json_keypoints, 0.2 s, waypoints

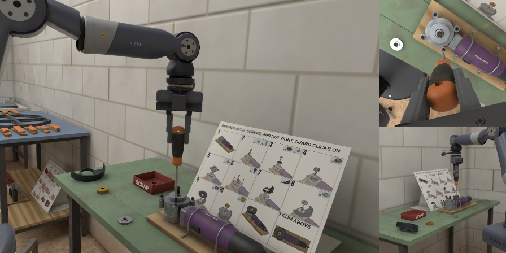R 555 64 254, 1 0 -100, 95 -30 1, 31. Camera 348 -617 411, 32 93 -17, 95 -32 6
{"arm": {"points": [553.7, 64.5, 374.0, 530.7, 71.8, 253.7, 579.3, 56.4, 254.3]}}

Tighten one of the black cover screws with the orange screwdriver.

{"arm": {"points": [552.3, 64.9, 374.4, 543.3, 62.1, 254.3, 563.1, 66.1, 254.4]}}
